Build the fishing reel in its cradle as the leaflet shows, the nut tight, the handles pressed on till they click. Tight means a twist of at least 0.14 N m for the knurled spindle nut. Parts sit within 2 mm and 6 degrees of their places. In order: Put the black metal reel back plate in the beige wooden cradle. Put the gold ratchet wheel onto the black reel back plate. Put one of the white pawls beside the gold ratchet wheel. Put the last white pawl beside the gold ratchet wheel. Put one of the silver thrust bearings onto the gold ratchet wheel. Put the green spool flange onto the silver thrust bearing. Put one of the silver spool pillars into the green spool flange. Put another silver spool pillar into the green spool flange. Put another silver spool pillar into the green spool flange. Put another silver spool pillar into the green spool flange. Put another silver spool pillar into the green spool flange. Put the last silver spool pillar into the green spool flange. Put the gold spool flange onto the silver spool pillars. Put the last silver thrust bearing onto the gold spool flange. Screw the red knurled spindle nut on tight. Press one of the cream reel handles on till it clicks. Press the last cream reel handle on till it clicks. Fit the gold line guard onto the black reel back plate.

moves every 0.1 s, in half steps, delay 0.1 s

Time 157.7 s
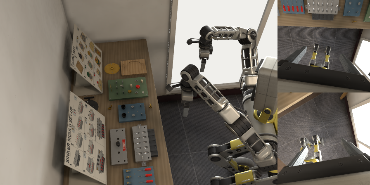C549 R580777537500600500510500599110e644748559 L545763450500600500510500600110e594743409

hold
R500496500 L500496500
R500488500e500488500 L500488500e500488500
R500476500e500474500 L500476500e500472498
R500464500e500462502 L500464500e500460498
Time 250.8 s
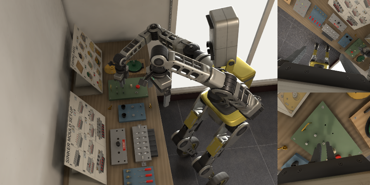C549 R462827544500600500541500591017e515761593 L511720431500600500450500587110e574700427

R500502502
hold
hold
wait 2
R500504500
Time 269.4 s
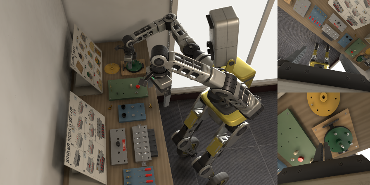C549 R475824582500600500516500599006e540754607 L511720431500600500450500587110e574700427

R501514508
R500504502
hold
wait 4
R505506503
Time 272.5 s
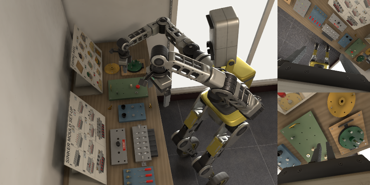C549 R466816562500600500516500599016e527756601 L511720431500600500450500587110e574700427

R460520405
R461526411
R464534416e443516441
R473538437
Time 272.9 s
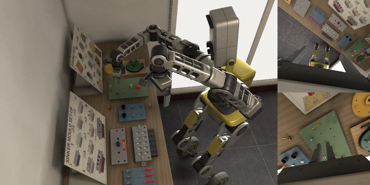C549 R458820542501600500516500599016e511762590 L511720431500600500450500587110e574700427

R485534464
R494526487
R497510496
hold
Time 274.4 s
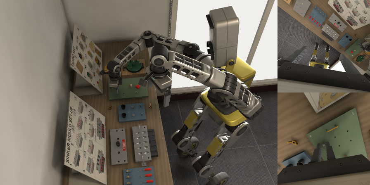C549 R454830532500600500516500599016e505765582 L511720431500600500450500587110e575700426

R500510498
hold
R500500500
R500500502500500500484
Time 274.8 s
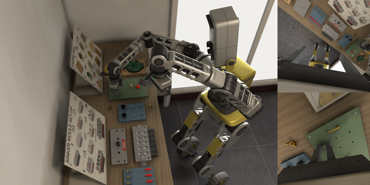C549 R454832532500600500516500599016e505766582 L511720431500600500450500587110e575700426

hold
hold
hold
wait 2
R500494500
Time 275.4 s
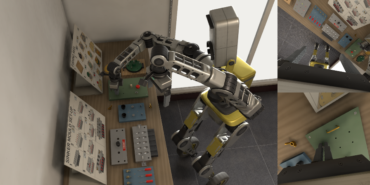C549 R454832532500600500516500599006e505766582 L511720431500600500450500587110e575700426

R500486500
R505474507
R513466520
R529464546
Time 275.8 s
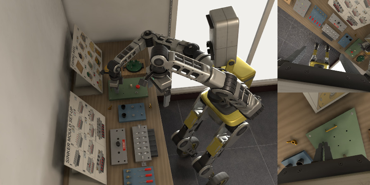C549 R454828533500600500516500599006e506765583 L511720431500600500450500587110e575700426

R543468573
R553476587
R555484591
R556490593
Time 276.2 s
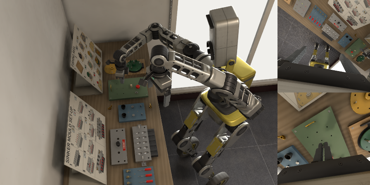C549 R464822549500600500516500599006e517760594 L511720431500600500450500587110e574700426

R556494593
R556498593e583478543
R555502591
R553510587
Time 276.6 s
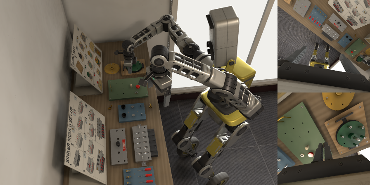C549 R476821570500600500516500599006e535754606 L511720431500600500450500587110e574700426

R548516580
R532522556
R516524530
R506516511
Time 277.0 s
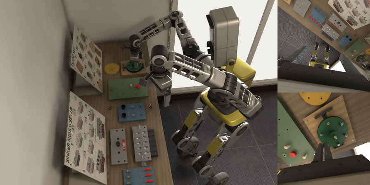C549 R485825584500600500516500599006e549750610 L511720431500600500450500587110e574700427

R503506504
hold
hold
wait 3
R502504502
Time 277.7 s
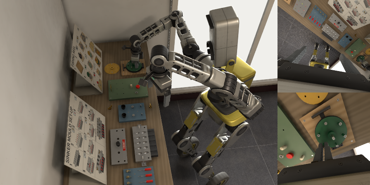C549 R485826585500600500516500599006e549750610 L511720431500600500450500587110e574700427

R507508505
R507510505
R502508502
R500508500
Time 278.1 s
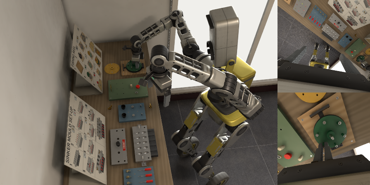C549 R486828586500600500516500599006e550749610 L511720431500600500450500587110e574700427

R500506500
R500504500
hold
hold
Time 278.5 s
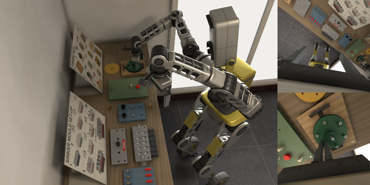C549 R486829586500600500516500599006e550749610 L511720431500600500450500587110e574700427

R500500500500500500510
hold
hold
hold
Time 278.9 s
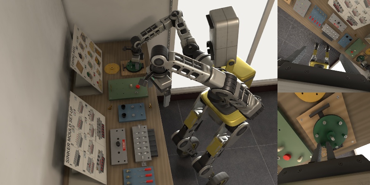C549 R486829586500600500516500599016e549749610 L511720431500600500450500587110e574700427

R500498500
R500486500
R498470500
R494454501500504500500
R486446502500510500500e504504501
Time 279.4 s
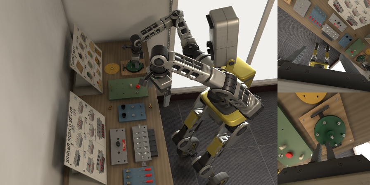C549 R486825586500600500516500599016e550749610 L511720431500600500450500587110e574700427

R461454508500516500500e477516497
R433470514500522500500
R413488516500526500500
R407502517500528500519
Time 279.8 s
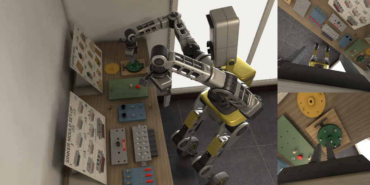C549 R475816588500600500530500596016e546751609 L511720431500600500450500587110e575700426

R405512515500528500500
R404522518502528502500
R406530517502528502500
R413538516500528502500
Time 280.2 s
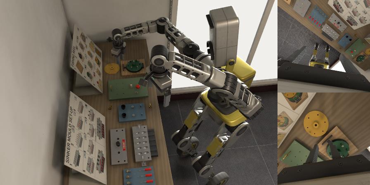C549 R455819591500600500549500587035e528756602 L511720431500600500450500587110e575700426

R431546514502524502500
R451552511502520502500
R475548506502512502500
R490536503
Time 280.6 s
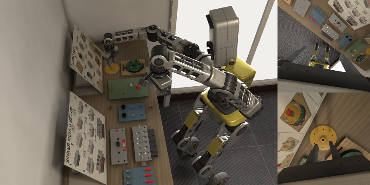C549 R442829594500600500563500578035e514762592 L511720431500600500450500587110e575700426

R498520502
R500506500500500500500
hold
hold
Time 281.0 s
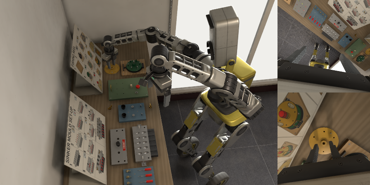C549 R441832594500600500564500577035e512764590 L511720431500600500450500587110e575700426

hold
R500500502
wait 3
R500506500
R500510502
R500514500
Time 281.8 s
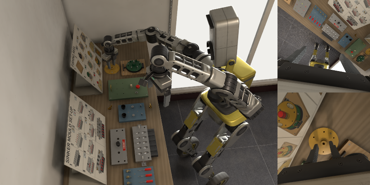C549 R441833594500600500564500577035e512764590 L511720431500600500450500587110e575700426

R500516500
R500516500
R500512500
R500508500
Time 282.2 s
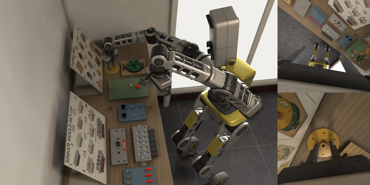C549 R441836594500600500564500577035e511765589 L511720431500600500450500587110e575700426

hold
hold
R500500498500500500465
hold
hold
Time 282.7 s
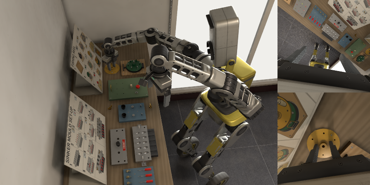C549 R441837594500600500564500577035e511765589 L511720431500600500450500587110e575700426

hold
hold
hold
R500484500
R500466502
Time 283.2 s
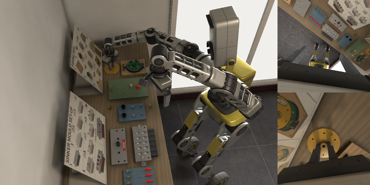C549 R441837594500600500563500577023e511765589 L511720431500600500450500587110e575700426

R502444502
R506430499
R526428498
R550436499500502500500
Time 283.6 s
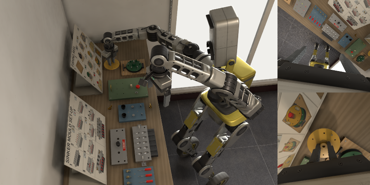C549 R442824594500600500563500577023e513762592 L511720431500600500450500587110e575700426

R575450499
R589462498
R596474496e590476548
R598484496e590482540
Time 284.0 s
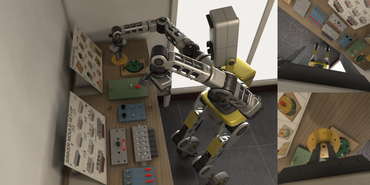C549 R459814594499600501564500577023e528756602 L511720431500600500450500587110e575700426

R594496497498502498500
R582508496
R554518496
R526524498
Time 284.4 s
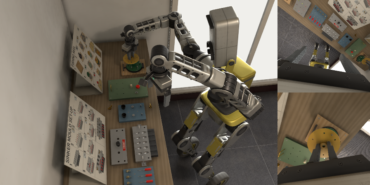C549 R477814593500600500565500576023e546752609 L511720431500600500450500587110e574700427

R508516501
hold
hold
hold
R500500500
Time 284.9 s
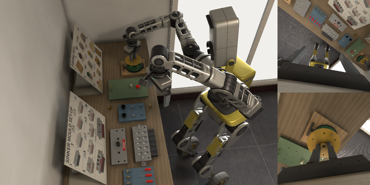C549 R479817593500600500565500576023e549751610 L511720431500600500450500587110e574700427

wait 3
R505504503500496500500
R507510505500494500500
R505512503500496500500
R500512502
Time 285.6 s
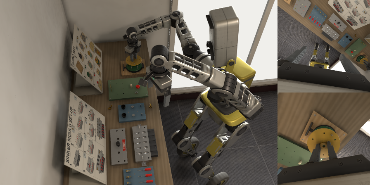C549 R480818594500600500563500578023e550751610 L511720431500600500450500587110e574700427

R500512500
R500512500
R500512500
R500510500
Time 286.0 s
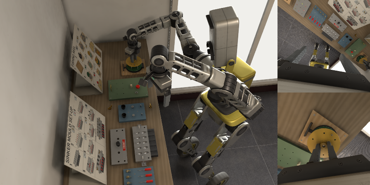C549 R480821594500600500563500578023e549751610 L511720431500600500450500587110e574700427

R500506500
hold
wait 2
R500506500
R500514500
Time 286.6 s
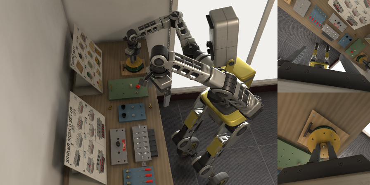C549 R480822594500600500563500578023e549751610 L511720431500600500450500587110e574700427

R500514500
R500510500
hold
hold
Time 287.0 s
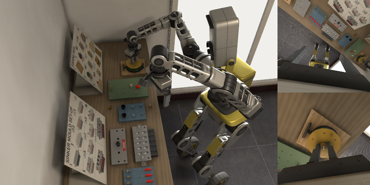C549 R480825594500600500563500578023e548751610 L511720431500600500450500587110e574700427

hold
hold
hold
R500502500500500500510
R500502500500500500509
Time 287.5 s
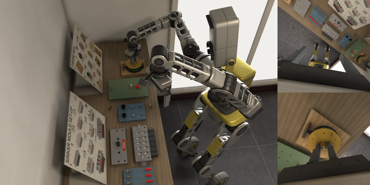C549 R480825594500600500563500578025e548751610 L511720431500600500450500587110e574700427

hold
hold
R500492500
R500474500
R501458492500496500500
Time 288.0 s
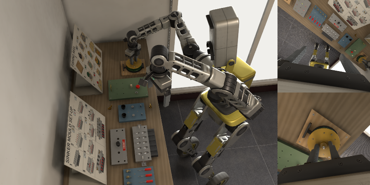C549 R480824594500600500563500578032e548751610 L511720431500600500450500587110e574700427

R503450477500492500500
R503458451500488500500e498506500
R505474419500482500500e486508498
R506492398500476500500e467510493
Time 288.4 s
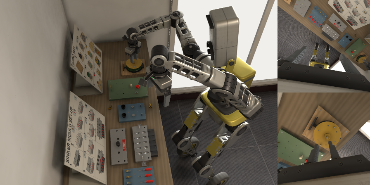C549 R481815586500600500557500582032e549750610 L511720431500600500450500587110e574700427

R509506392500476500500e456510488
R507514392500476500495e449510485
R507520394500476500500e441514480
R507526394500476500500
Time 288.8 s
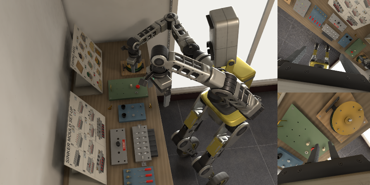C549 R482816563500600500541500591027e541752608 L511720431500600500450500587110e574700427

R507532394498476500500
R508542402498478498500
R506550412500478500500
R505552435500482500500
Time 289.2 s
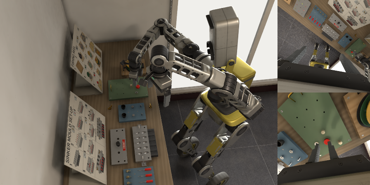C549 R484824541500600500524500597027e526757601 L511720431500600500450500587110e574700427

R503544465498488500500
R500530488498494500500
hold
R500502500
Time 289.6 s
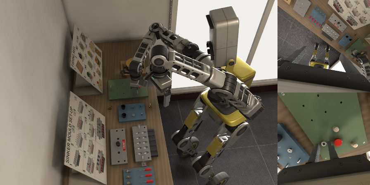C549 R484832534500600500516500599027e518761596 L511720431500600500450500587110e574700427

hold
hold
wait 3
R500504500
R500510500
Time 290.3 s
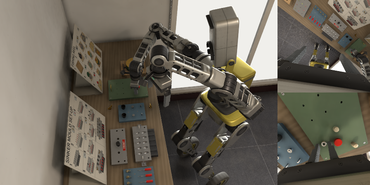C549 R484832534500600500516500599027e518761596 L511720431500600500450500587110e574700427

R500512500
R500510500
hold
hold
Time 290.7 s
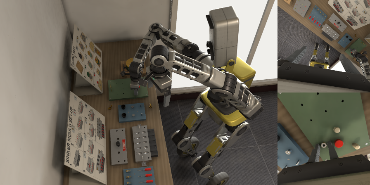C549 R484834534500600500517500599027e518761596 L511720431500600500450500587110e574700427

R500500500500500500473
hold
hold
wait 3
R500486502
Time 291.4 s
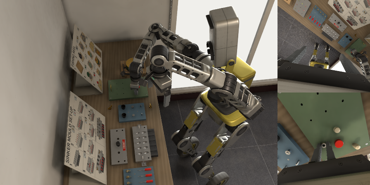C549 R484834534500600500517500599016e518762596 L511720431500600500450500587110e574700427

R499470508
R498454531
R497446553
R496450573
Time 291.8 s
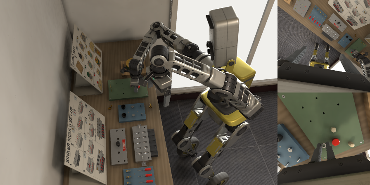C549 R484829537500600500516500599016e521760598 L511720431500600500450500587110e574700427

R496458583
R495466590e563484533
R493470594e560488526
R493478596
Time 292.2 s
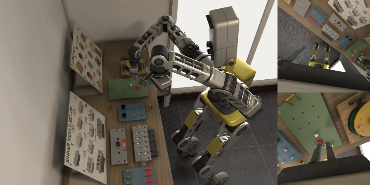C549 R483819554500600499516501599016e534754605 L511720431500600500450500587110e574700427

R496482598
R496486598
R493492596502500500500
R495500590
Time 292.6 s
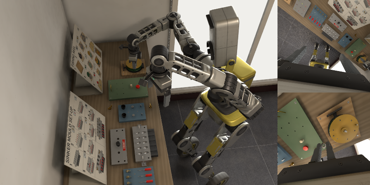C549 R482815575500600499516501599016e546751609 L511720431500600500450500587110e575700426

R495508579
R498514555
R498518529
R499514510
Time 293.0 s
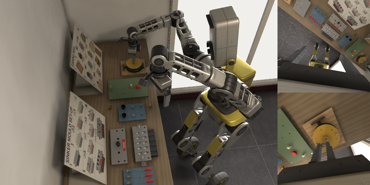C549 R481816592500600500516500599016e550750610 L511720431500600500450500587110e575700426

hold
hold
hold
hold
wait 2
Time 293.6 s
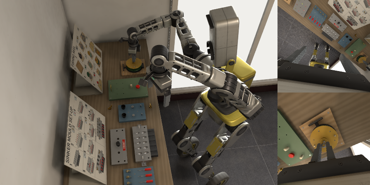C549 R481818593500600500516500599016e550750610 L511720431500600500450500587110e575700426

R496504503
R495510505
R497514505
R498512502
R498512500e498508500
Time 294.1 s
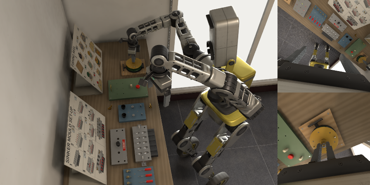C549 R480819594500600500516500599016e549750610 L511720431500600500450500587110e575700426

R500512500
R500512500
R500512500
hold
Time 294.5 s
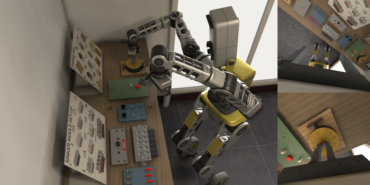C549 R480822594500600500516500599016e549751610 L511720431500600500450500587110e574700427

hold
hold
R500500500500500500510
hold
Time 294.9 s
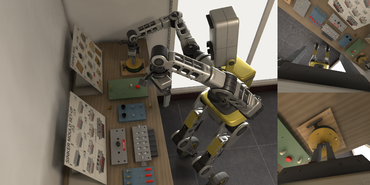C549 R480823594500600500516500599016e548751610 L511720431500600500450500587110e574700427

hold
hold
R500490500
R500472500
